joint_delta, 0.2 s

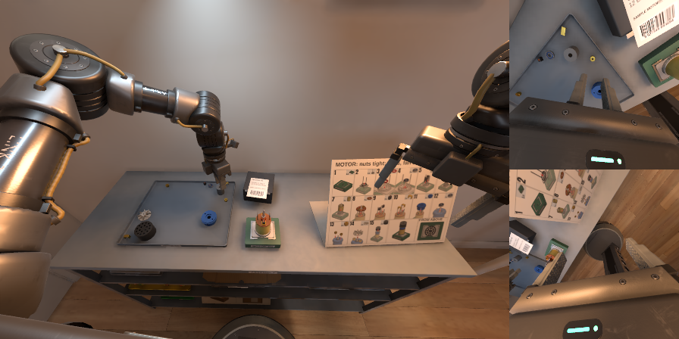R joints 149 41 -113 133 -74 44 -141, 360 -267 340, 0 0 -100, -63 -77 0, 110. L joints 114 18 -125 97 -60 19 -62, 548 181 127, 0 0 -100, -75 -66 0, 27. Torso joints 688. Base. Camera 133 9 590, 73 8 -67, 11 -99 0

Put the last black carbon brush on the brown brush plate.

R502498500496498504497500 L468523478415496508260500 T498
